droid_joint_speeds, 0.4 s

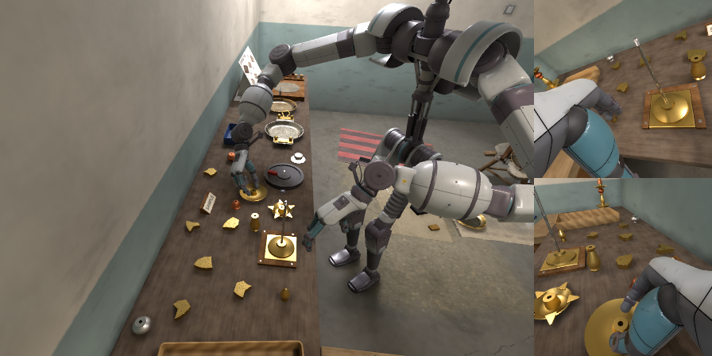R joints 75 47 -98 83 127 -24 -19, 676 -126 30, -28 50 -82, 87 50 1, 21, tips 21 29 153, 22 86 155, 9 55 93. L joints 43 63 -50 119 34 -65 54, 605 300 144, 0 0 -100, -100 0 0, 119, tips 22 14 152, 30 -130 154, 6 -130 154. Torso joints 550. Base. Camera 1062 763 839, -36 -70 -61, -90 43 4

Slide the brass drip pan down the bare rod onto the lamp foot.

[-0.02, -0.01, 0.02, -0.02, 0.01, -0.01, -0.02, 0.82, 0.000, 0.000, 0.000, 0.000, 0.000, 0.000, 0.000, 0.000, 0.000, 0.00, 0.00, 0.00, 0.00, 0.00, 0.00, 0.00, 0.00, 0.000, 0.000, 0.000, 0.000, 0.000, 0.000, 0.000, 0.000, 0.000, 0.000, 0.000, 0.000, 0.000]
